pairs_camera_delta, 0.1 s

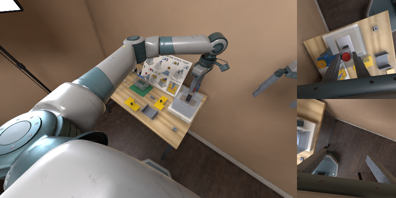R 576 -1 454, 0 63 78, 88 37 -30, 128. L 278 -65 612, 1 63 78, -77 50 -40, 38. Base. Head 28 51. Camera 669, 0 -63 -78

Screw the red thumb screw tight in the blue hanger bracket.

R: position x=+0 y=+0 z=+0 rotation rx=+0.0 ry=+0.1 rz=-0.1 | L: position x=+0 y=+0 z=+0 rotation rx=-0.1 ry=-21.5 rz=-26.4 | base forward=+0 left=+0 turn_left=+0.0
